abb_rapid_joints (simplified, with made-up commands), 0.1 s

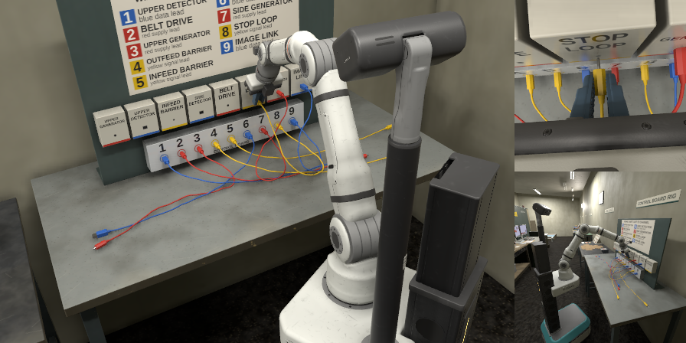R joints 36 26 85 7 39 -13, 621 -383 198, 45 -23 -86, -46 -89 0, 13. Torso joints 428. Base. Camera -336 871 936, 52 -66 -54, -81 -59 -6
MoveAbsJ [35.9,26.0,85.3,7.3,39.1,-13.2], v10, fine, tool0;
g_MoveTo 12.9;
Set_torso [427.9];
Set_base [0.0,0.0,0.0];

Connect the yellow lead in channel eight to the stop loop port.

MoveAbsJ [35.7,26.9,83.9,7.2,39.6,-12.9], v60, fine, tool0;
g_MoveTo 0.0;
Set_base [-0.1,0.0,0.0];
